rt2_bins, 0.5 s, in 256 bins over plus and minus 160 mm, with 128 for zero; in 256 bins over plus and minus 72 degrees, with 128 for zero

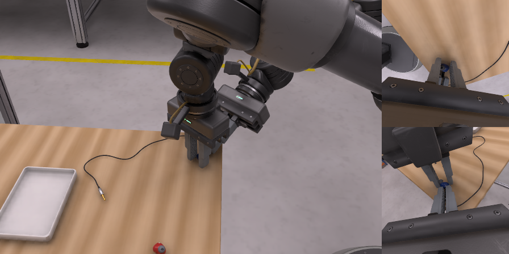R 428 369 19, -7 87 -48, 100 6 -3, 5. L 424 407 13, 1 -3 -100, 100 9 1, 20. Camera 23 770 535, 58 -50 -64, -65 -76 0

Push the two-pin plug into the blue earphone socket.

0 128 131 128 128 128 128 255 128 128 128 128 128 128 255
